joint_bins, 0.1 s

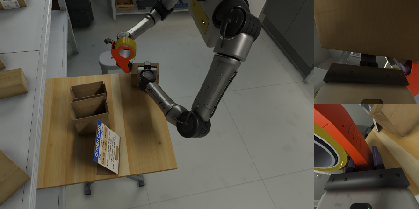R joints 11 32 -42 96 125 -42 125, 421 -59 250, 18 98 -4, 73 -16 -67, 30. L joints 29 34 -76 108 104 -32 -75, 293 -40 234, -19 -93 -30, 98 -20 0, 0. Torso joints 234. Base. Camera 485 826 1079, -18 -57 -80, -98 21 7

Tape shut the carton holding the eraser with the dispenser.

125 128 131 132 125 128 118 0 128 128 128 128 128 128 128 2 128 128 128 128
